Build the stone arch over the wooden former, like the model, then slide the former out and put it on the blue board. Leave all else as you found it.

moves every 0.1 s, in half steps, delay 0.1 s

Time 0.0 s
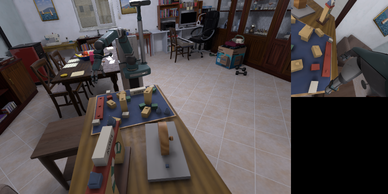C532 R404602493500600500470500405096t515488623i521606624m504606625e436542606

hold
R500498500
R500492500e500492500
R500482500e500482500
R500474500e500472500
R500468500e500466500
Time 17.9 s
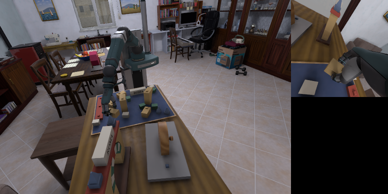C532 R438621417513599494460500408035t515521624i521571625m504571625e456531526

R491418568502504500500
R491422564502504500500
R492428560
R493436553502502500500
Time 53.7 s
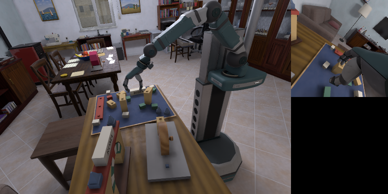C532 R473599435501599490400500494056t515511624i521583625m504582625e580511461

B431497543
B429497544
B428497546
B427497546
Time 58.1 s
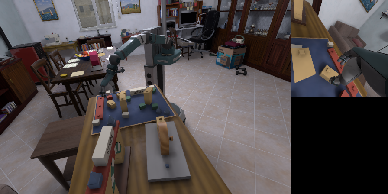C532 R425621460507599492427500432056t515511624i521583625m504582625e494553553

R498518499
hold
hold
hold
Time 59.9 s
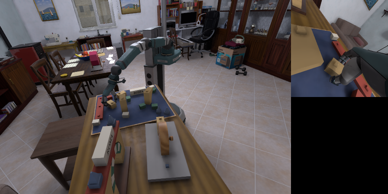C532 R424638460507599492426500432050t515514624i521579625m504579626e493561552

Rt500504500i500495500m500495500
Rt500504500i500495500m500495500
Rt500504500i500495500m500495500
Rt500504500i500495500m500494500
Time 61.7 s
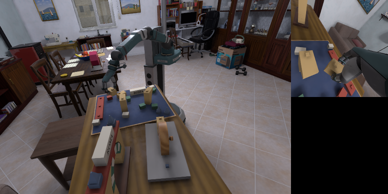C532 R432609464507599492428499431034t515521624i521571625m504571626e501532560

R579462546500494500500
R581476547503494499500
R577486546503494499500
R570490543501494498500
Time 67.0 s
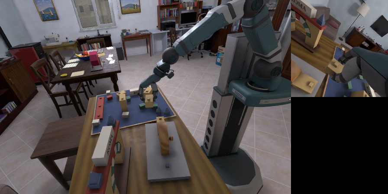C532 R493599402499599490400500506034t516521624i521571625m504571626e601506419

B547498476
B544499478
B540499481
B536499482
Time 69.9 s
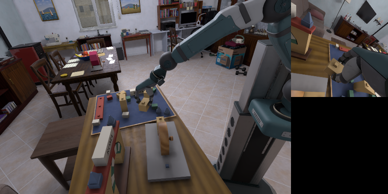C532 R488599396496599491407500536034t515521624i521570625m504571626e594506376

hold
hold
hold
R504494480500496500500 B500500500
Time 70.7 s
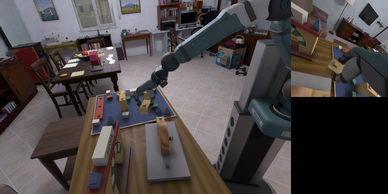C532 R490597385497599490405500530034t515521624i521570625m504571626e598503372

R527482396500480500500
R533482393500480500500
R535484392500480500500
R540496393500480500500
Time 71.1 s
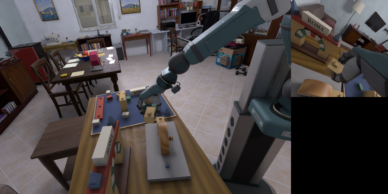C532 R496594364498599490401499515034t515521624i521570625m504571626e605500366

R543512399500480500500
R542540410500482500500
R537564425500484500500
R526584449500490500500
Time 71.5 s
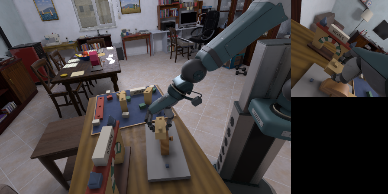C532 R504597346499599490400499502034t515521624i521570625m504571626e608499362

R515590471
R507586488500498500500
R503578497
R500566503
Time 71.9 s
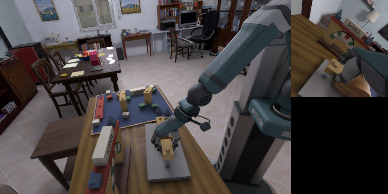C532 R508616339499599490400499497034t515521624i521570625m504571626e599503359

R499554507
R500542513
R500530513502500501500
R501516508t503520495m501492497
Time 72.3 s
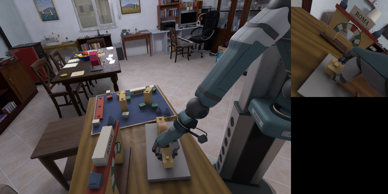C532 R508630341499600491400499497034t515521624i521570625m504571626e590509358

hold
hold
hold
R499504502501500498500
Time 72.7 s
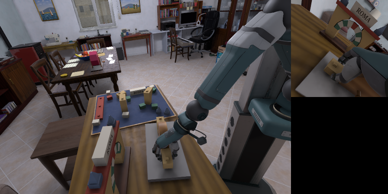C532 R508631341499600491400498497034t516521624i521570625m505570625e590509358

R500512503
R500514503501500498500
R500512500
R500510500
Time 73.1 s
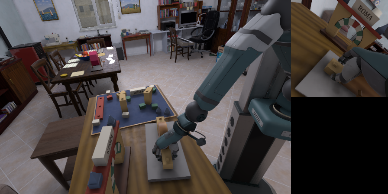C532 R508633342500600491400499497034t516521624i521570625m505570625e588510358

R500508500
R500504500t500520495m500493498
hold
hold
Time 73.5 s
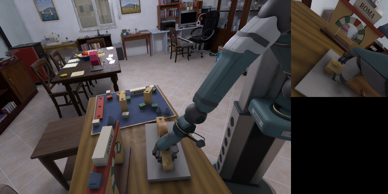C532 R508635342500600491400500497034t516521624i521570625m505570625e587511358

R500500500t501510498i499493499m500496499
Rt501500500i500499500m500499500
Rt501498500i500502500m500502500
Rt501496500i500504500m500504500
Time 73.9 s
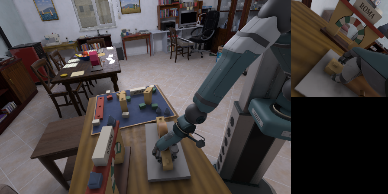C532 R508635342500600491400499497036t516520624i521571626m505571626e587511358

Rt500491500i500511500m500511500
Rt499490500i500511500
Rt499494500i500507500
Rt499499500
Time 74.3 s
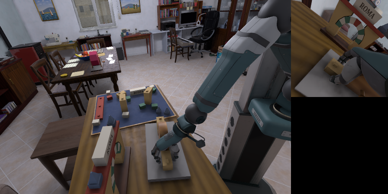C532 R508635342500600491400500497055t516511625i521582626m504581626e587511358

hold
hold
R500492500
R500476500
R500456500
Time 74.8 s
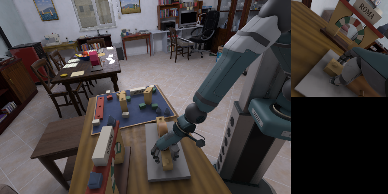C532 R508634342500600491400500497056t515511625i521582626m504582626e587511358

R500442500498502499500
R498426499496506499500
R496412499493510499500
R496406499492510501500
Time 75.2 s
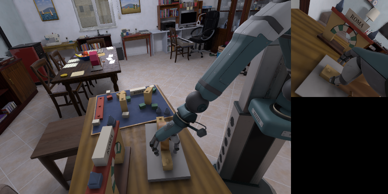C532 R507620342500599489400500500056t515511625i521582626m504582626e595505359

R496408499492510501500
R496416499492510501500
R493424499493510502500
R493432499494508501500
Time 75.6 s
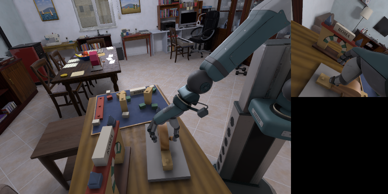C532 R506601341498599483400499508056t515511625i521582626m504582626e607499361

R496444499496506499500
R498454499496506499500
R498462499497504500500
R497474500499502502500
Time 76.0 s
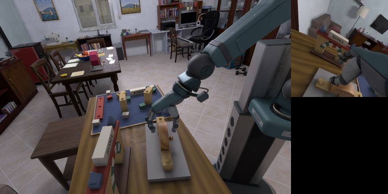C532 R505589341497598480401499513056t515511625i521582626m504582626e613497362

R500490500
R500498500
hold
hold
B498500500
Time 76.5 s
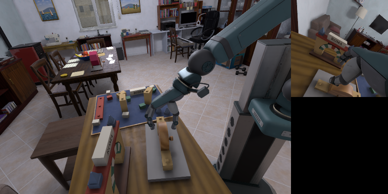C532 R505587341496598479401499513056t515511625i521582626m504582626e614496362

B492500500
B484500500
B475500500
B466500500
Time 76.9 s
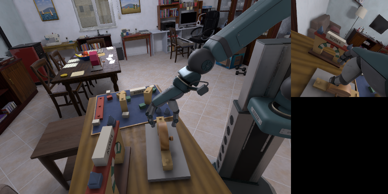C532 R506587345496598480401499513056t515511625i521582626m504582626e615496366

B459500500
B452500500
B446500500
B441500500
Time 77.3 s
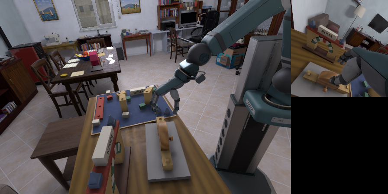C532 R511587364496598480401499513056t515511625i521582626m504582626e619496382

B437500501
B434500501
B431500501
B429500500
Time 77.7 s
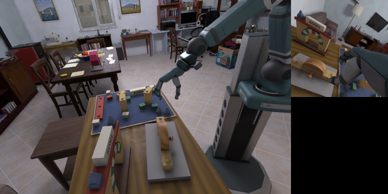C532 R517587391496598479401499513056t515511625i521582626m504582626e625496409

B430500500
B431500500
B434500501
B437500501
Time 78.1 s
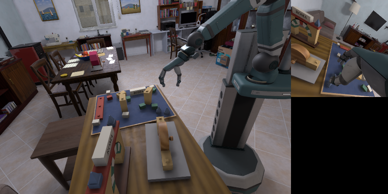C532 R525587424496598479401499513056t515511625i521582626m504582626e634496445

B441500501
B445500500
B452500500
B459500500
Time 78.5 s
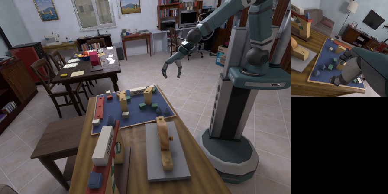C532 R530587445496598479401499513056t515511625i521582626m504582626e639496464

B466500500
B474500500
B483500500
B491500500
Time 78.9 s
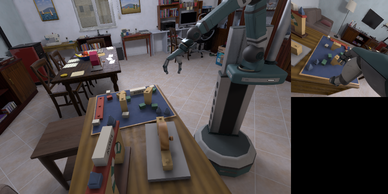C532 R534586459496598479401499513056t515511625i521582626m504582626e643496480

hold
hold
hold
B503500497
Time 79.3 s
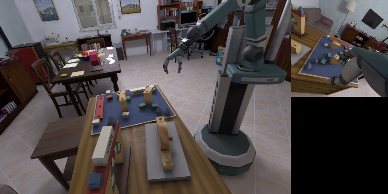C532 R534587459496598479401499513056t515511625i521582626m504582626e643496481

B510500490
B521500479
B531499469
B541498459
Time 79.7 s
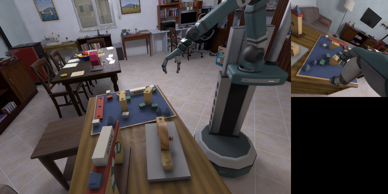C532 R530587459495598480402499518056t515511625i521582626m504582626e640496475

R499500502 B549498452
B556497447
B561497441
B565496437
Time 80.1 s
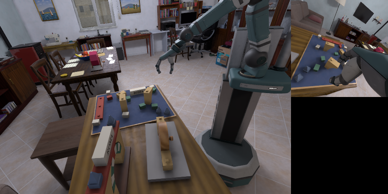C532 R518586460492598481406499534056t515511625i521582626m504582626e629496458

B567496435
B567496435
B566496437
B563496439
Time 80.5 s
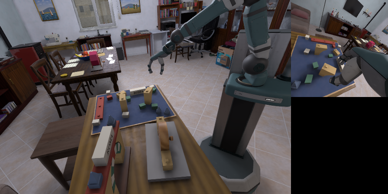C532 R505586463489598483413499550056t515511625i521582626m504582626e617496444

B558497444
B551497451
R502500502 B544498458
B535498467
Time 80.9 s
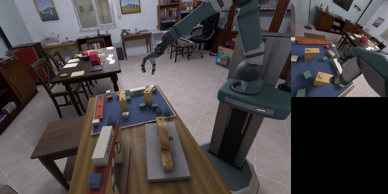C532 R494587468486598485423499564056t515511625i521582626m504582626e600496430

B525499476
B515499486
R502498500
hold
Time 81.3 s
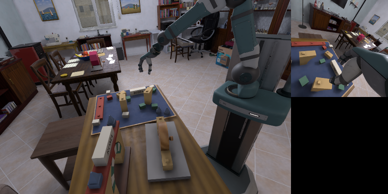C532 R490587470485598486427499568056t515511625i521582626m504582626e591496424

hold
hold
hold
hold
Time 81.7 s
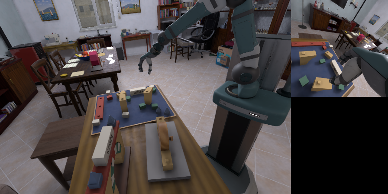C532 R490587470485598485427499568056t515511625i521582626m504582626e591496424

R484508507 B500500500
R465518516498502502500
R451528521496506504500
R440532526496506504500
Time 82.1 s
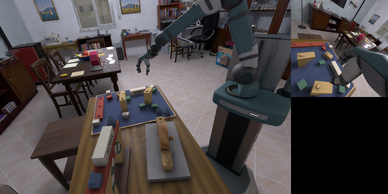C532 R483590473483597484428499570056t515511625i521582626m504582626e585499427

R430536530496506504500
R422540533496506506500
R418544535496506506500
R418544537496506506500
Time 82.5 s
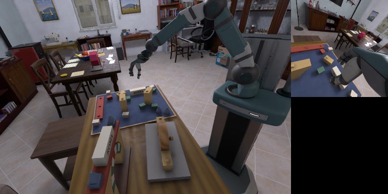C532 R467598480480596482431500573056t515511625i521582626m504583626e569508435

R418542537496508506500
R418542535496508508500
R424542531496506506500
R432542528498506506500
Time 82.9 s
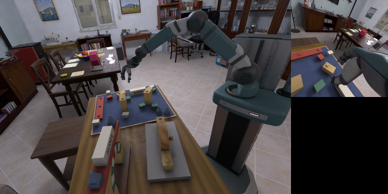C532 R449608487476595479435501576056t515511625i521582626m504583626e555523442

R444544525498504506500
R457548519498504504500
R469546514
R481544509500502504500
